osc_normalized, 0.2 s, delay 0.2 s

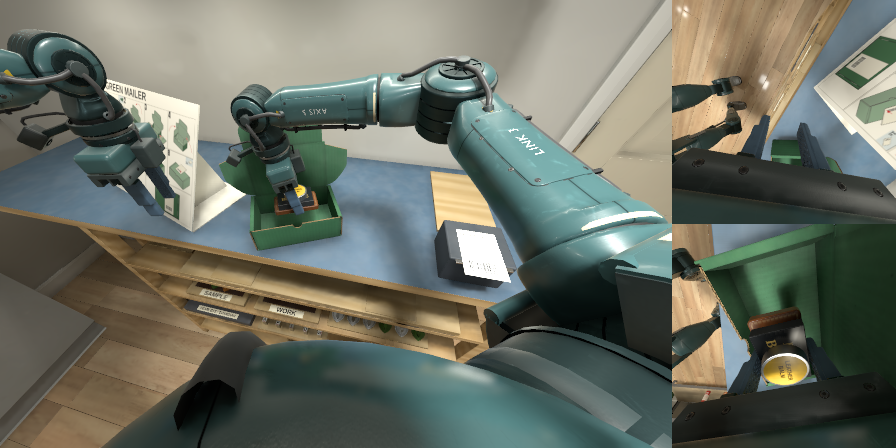R 517 -96 91, -3 -21 -98, 99 -15 0, 57. L 521 152 164, 1 0 -100, 95 -31 1, 39. Base. Head -22 46. Camera 104 -30 431, 65 -26 -72, -37 -93 0

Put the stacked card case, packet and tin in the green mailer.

[0.004, -0.001, -0.166, 0.000, 0.000, 0.000, 0.11, 0.000, 0.000, 0.000, 0.000, 0.000, 0.000, 0.29, 0.000, 0.000, 0.000, 0.000, 0.000]
